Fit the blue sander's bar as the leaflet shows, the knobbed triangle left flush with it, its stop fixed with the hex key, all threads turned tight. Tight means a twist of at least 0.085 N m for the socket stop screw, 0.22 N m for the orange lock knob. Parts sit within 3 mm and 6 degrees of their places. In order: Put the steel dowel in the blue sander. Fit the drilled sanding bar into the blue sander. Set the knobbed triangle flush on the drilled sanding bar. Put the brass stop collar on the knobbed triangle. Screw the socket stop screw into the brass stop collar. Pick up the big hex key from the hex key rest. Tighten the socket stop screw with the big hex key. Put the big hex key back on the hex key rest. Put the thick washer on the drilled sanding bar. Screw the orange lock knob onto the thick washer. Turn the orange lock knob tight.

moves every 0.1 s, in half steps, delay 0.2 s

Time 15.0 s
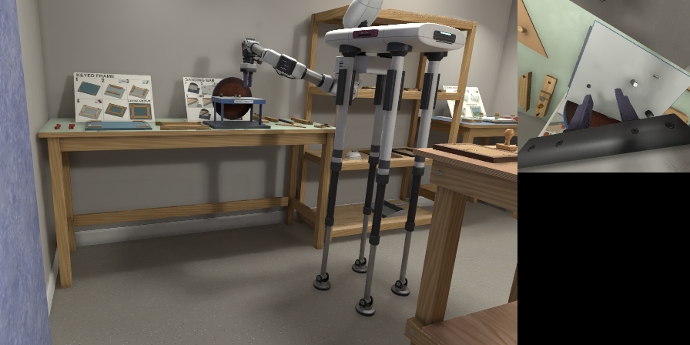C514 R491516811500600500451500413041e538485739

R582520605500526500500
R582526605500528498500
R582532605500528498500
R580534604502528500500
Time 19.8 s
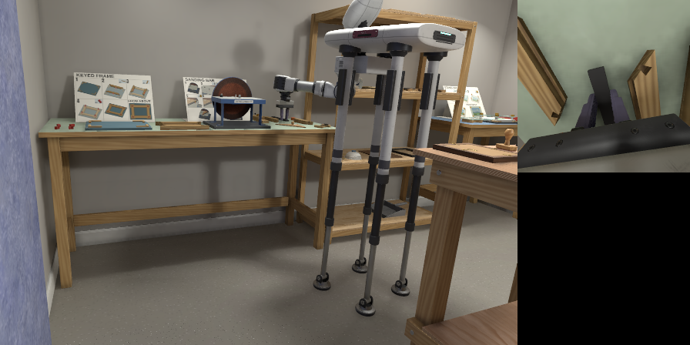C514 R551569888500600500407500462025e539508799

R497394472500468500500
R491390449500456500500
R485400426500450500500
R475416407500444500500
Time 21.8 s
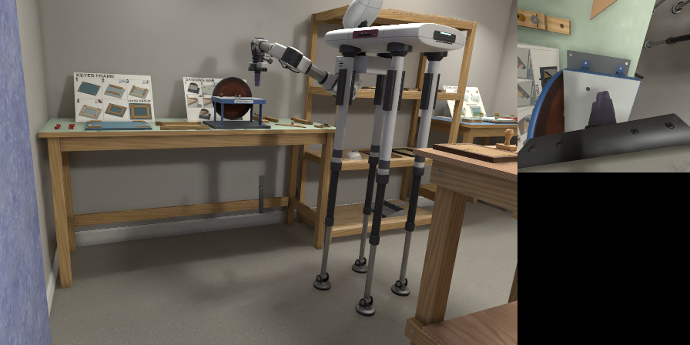C514 R503515809500600501570500428000e544476732

hold
hold
hold
hold
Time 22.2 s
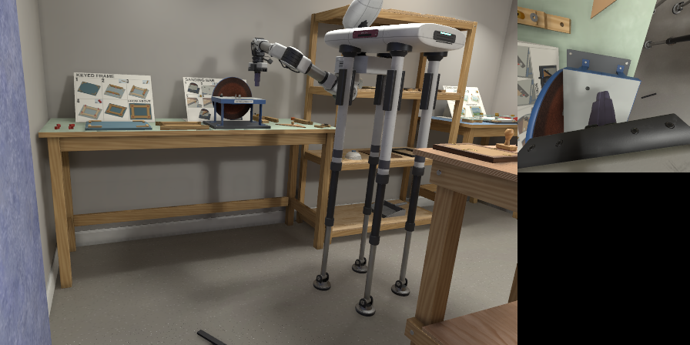C514 R503515809500600500570500429000e544476732

hold
hold
hold
hold
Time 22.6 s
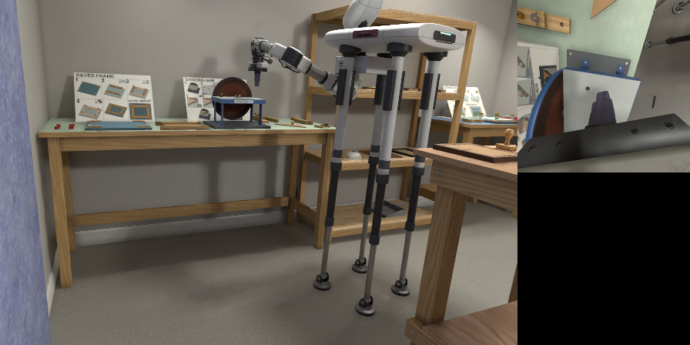C514 R503515809500600500570500429000e544476732

hold
hold
hold
hold
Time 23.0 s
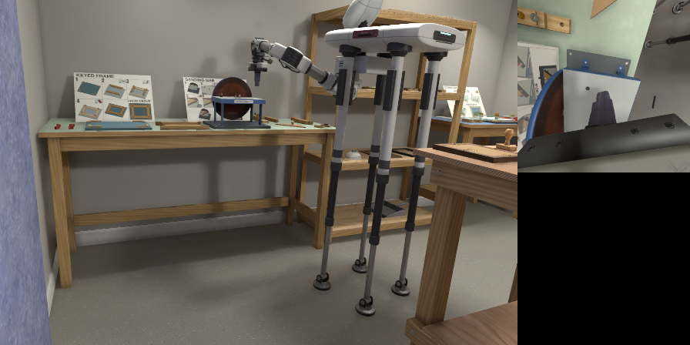C514 R503515809500600500570500429000e544476732

hold
hold
hold
hold
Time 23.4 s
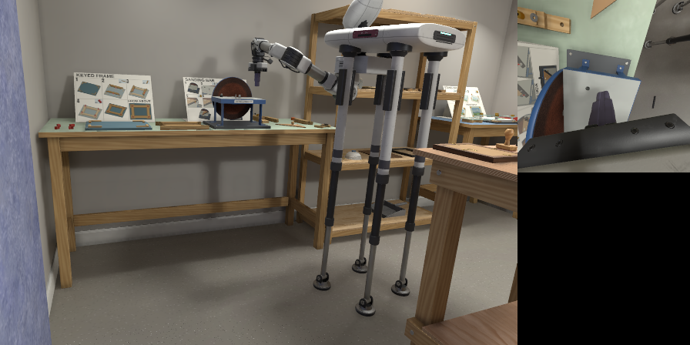C514 R503515809500600500570500429000e544476732

hold
hold
hold
hold
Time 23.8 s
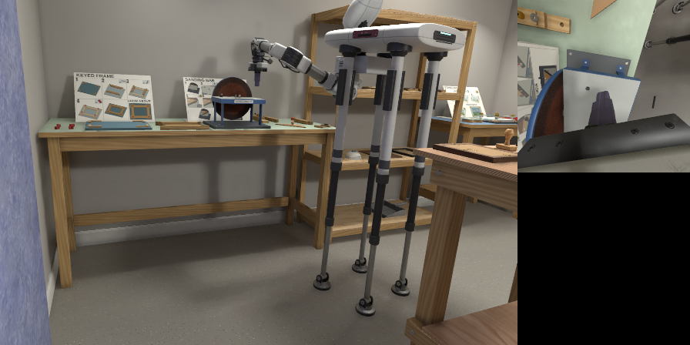C514 R503515809500600500570500429000e544476732

hold
Re496510500
Re488526501
Re482540502
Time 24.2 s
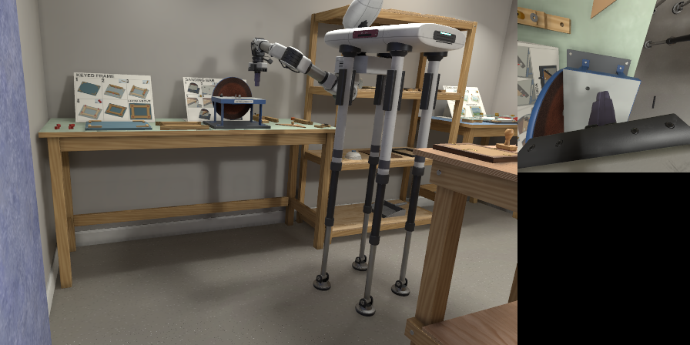C514 R503515809500600500570500429000e544476732

Re484534502
hold
hold
hold
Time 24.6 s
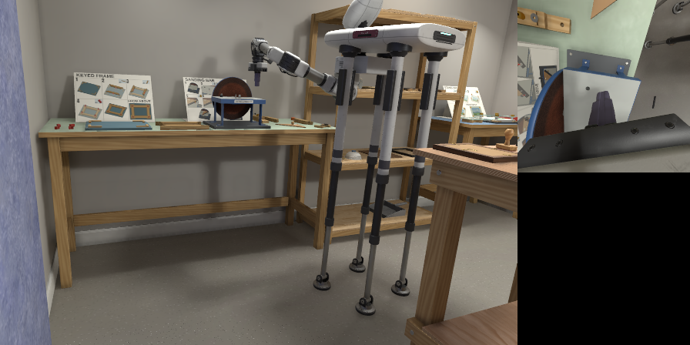C514 R503515809500600500570500429000e541483732

hold
B502502504
B504505510
B507508517
B511512523
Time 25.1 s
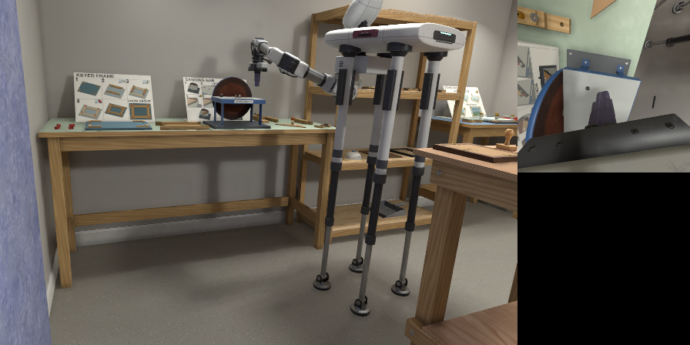C514 R502514809500600500570500429000e540483732

B514515529
B516518536
B518521542
B521525548
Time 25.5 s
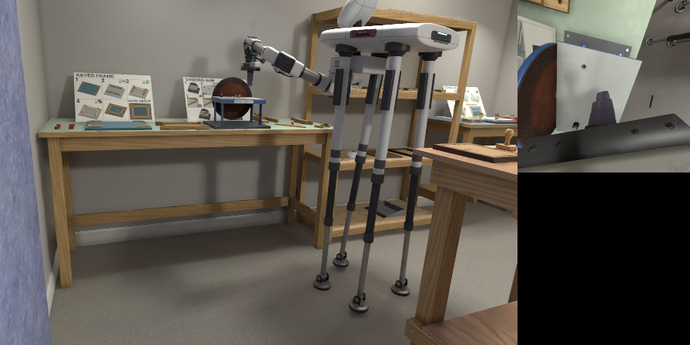C514 R490514799500600500575500433000e533483725

B523527553
B525530558
B527532562
B529535567
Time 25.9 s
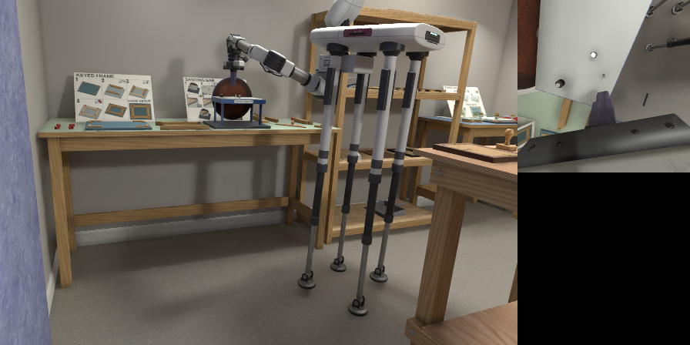C514 R466515776500600500583500444000e519483708

B530537571
B531539574
B532540577
B533541580
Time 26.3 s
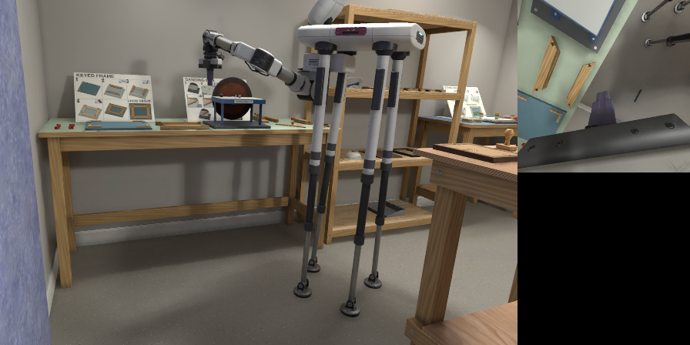C514 R439515737500600500592500462000e504483682

B534543581
B535544582
B535544584
B535544585
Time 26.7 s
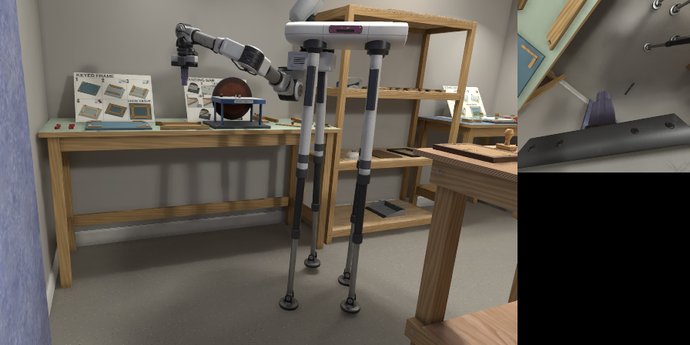C514 R417515686500600500599500484000e493483646

B535544584
B535543583
B534542581
B534542580
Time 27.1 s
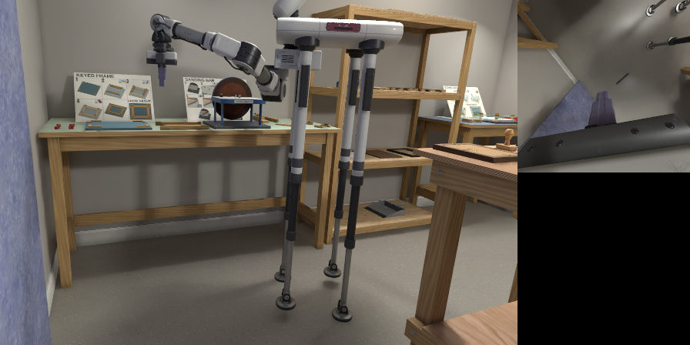C514 R407515626500600500600500509000e491483607

B533541577
B532539575
B530537571
B529535568
